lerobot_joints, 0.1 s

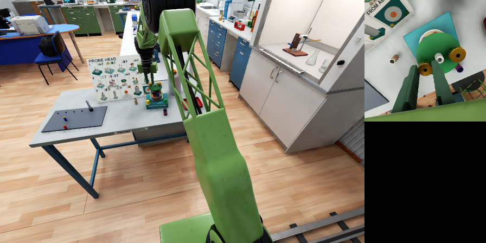R joints -11 42 82 0 56 29, 948 178 161, 1 0 -100, -30 -96 0, 25. Torso joints 633. Base. Camera 21 176 679, 71 -16 -69, -22 -97 0
{"j1.pos": -11.3, "j2.pos": 41.8, "j3.pos": 81.6, "j4.pos": -0.1, "j5.pos": 56.3, "j6.pos": 28.6, "grip.pos": 24, "t1.pos": 632.7, "forward.pos": 0.0, "left.pos": 0.0, "turn_left.pos": 0.0}

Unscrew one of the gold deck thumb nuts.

{"j1.pos": -11.3, "j2.pos": 41.9, "j3.pos": 81.5, "j4.pos": 0.2, "j5.pos": 56.8, "j6.pos": 8.9, "grip.pos": 18, "t1.pos": 632.7, "forward.pos": 0.0, "left.pos": 0.1, "turn_left.pos": 0.0}
